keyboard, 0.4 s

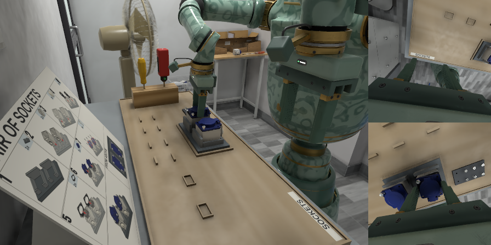R 40 304 712, -7 100 5, -19 -6 98, 55. L 191 185 357, 0 100 1, -31 -1 95, 62. Base. Camera 1236, -1 44 90, 100 2 0

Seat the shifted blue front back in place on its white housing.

R> x19
